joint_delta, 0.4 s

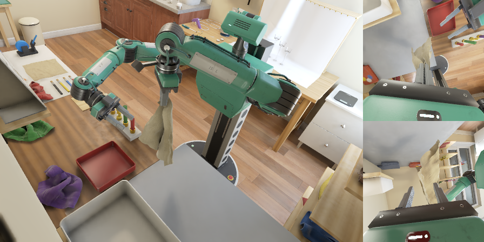R joints 98 26 -98 59 -13 80 -86, 687 -42 1118, -36 86 -37, -92 -39 0, 53. L joints 125 18 -96 67 119 -107 25, 624 84 1273, 0 -1 -100, -46 -89 1, 2. Torso joints 585. Base. Camera 1036 499 1727, -58 -46 -67, -71 69 14

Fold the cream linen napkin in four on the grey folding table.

R488413498416485550478498 L500500500501500500500498 B500500500
